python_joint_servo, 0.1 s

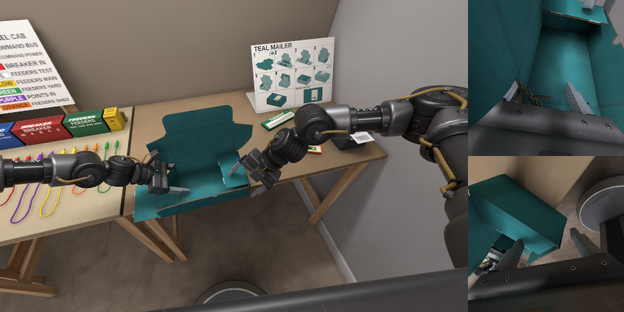R joints 83 35 -102 115 -45 -6 21, 456 -75 68, 4 55 -84, -59 -67 -46, 93. L joints 80 42 -122 99 -5 11 -119, 520 128 20, 14 -79 -60, -99 -14 -5, 78. Torso joints 780. Base. Camera 124 -9 611, 63 -7 -77, -11 -99 0
right.servo_j([1.451, 0.610, -1.783, 2.010, -0.779, -0.109, 0.363])
right.gripper.move(0.093)
left.servo_j([1.399, 0.740, -2.124, 1.729, -0.094, 0.201, -2.083])
left.gripper.move(0.078)
torso.move(0.780)
base.move(0.000, 0.000, 0.000)

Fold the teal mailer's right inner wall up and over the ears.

right.servo_j([1.527, 0.535, -1.835, 1.986, -0.868, -0.099, 0.329])
left.servo_j([1.387, 0.731, -2.132, 1.722, -0.091, 0.175, -2.105])
torso.move(0.782)
